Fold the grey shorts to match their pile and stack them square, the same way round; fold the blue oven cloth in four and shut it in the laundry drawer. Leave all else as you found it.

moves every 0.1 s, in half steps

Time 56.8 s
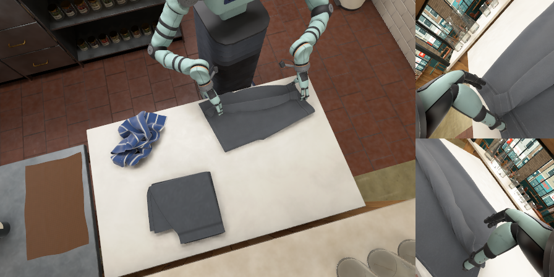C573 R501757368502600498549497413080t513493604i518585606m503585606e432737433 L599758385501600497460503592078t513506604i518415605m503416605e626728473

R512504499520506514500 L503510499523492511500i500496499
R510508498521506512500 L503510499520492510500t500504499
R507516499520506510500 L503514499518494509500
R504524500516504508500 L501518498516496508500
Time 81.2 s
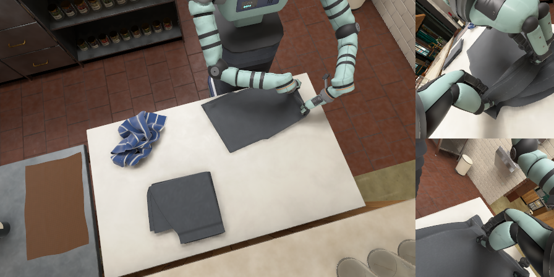C573 R591762389500600500589500546000t513536603i517549605m502548604e503726398 L606762363500600500589500546004t514468604i518450605m504451605e648723441

R502510511t501500500i500502500m501509501 L502508502
R500508508t499472503i499524502m501522502 L502506502
R499510506t500463501i496529501m501526501 Li498522490
R499508504t500463500i498529499m500520500
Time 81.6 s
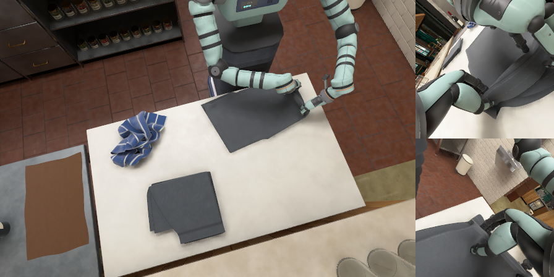C573 R591765390500600500589500546048t513510606i518571607m504571606e503727399 L607763363500600500589500546004t514468604i518450605m504451605e648724441

R498502502t500480498i499515498m500514499 Lm500511495
Rt500493499i499506499
Ri500501500
hold
R500500502
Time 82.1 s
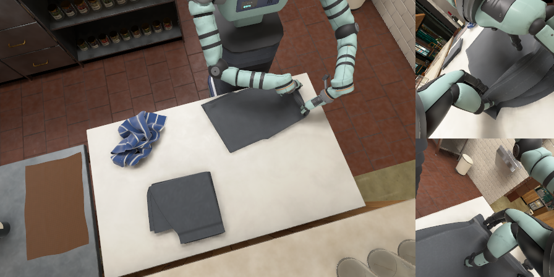C573 R591766390500600500589500546071t513497604i518581605m503580605e503727400 L607763363500600500589500546004t514468604i518451605m504451605e648724441

R500504502500500498500
R500506502
R500506502
hold
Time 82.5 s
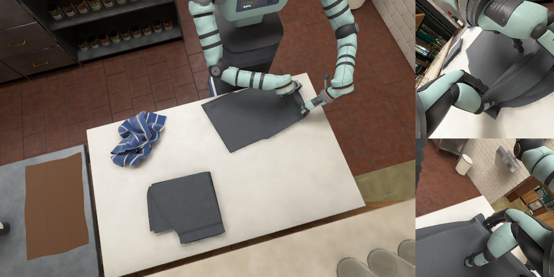C573 R592767390500600500589500546071t513497604i518581606m503580605e504728400 L607763363500600500589500546004t514468604i518451605m504451605e648724441

R498500502
hold
hold
hold
R498498502
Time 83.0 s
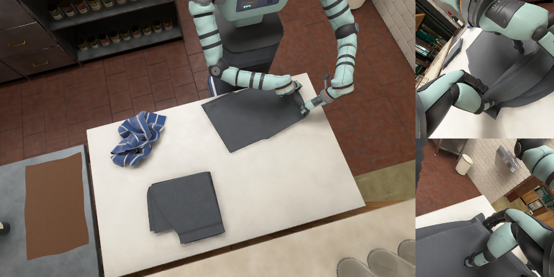C573 R592768390500600500589500546071t513497604i518581606m503580605e504728401 L607763363500600500589500546004t514468604i518451605m504451605e648724441

R498500502
R498502502
R498504502
R498504502
